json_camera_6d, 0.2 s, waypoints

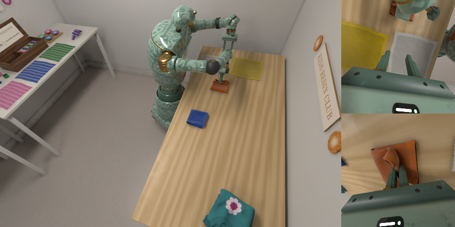R 397 -253 1477, -6 86 51, 38 -45 81, 7. L 451 -506 1477, -3 82 56, -94 -22 26, 43. Base. Camera 1894, -8 -60 -80
{"right": {"position": [0.397, -0.253, 1.477], "rotation": [-0.923, -0.244, 0.297, 0.379, -0.451, 0.808], "gripper": 0.007}, "left": {"position": [0.451, -0.506, 1.477], "rotation": [-0.339, 0.522, -0.782, -0.940, -0.218, 0.262], "gripper": 0.043}, "base": [0.000, 0.000, 0.000]}

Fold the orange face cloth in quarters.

{"right": {"position": [0.398, -0.257, 1.475], "rotation": [-0.923, -0.243, 0.300, 0.384, -0.510, 0.770], "gripper": 0.017}, "left": {"position": [0.451, -0.506, 1.477], "rotation": [-0.339, 0.522, -0.782, -0.940, -0.218, 0.262], "gripper": 0.043}, "base": [0.000, 0.000, 0.000]}
